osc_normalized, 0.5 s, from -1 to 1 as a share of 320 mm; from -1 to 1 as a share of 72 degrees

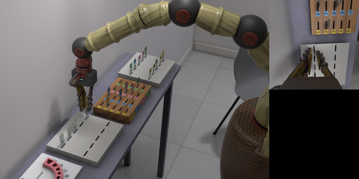R 694 360 95, 0 -1 -100, -95 -30 0, 16. Base. Camera -284 1226 1083, 52 -63 -57, -76 -65 3

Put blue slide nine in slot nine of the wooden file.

[-0.002, 0.001, 0.000, 0.000, 0.000, 0.000, 1.00, 0.000, 0.000, 0.000]
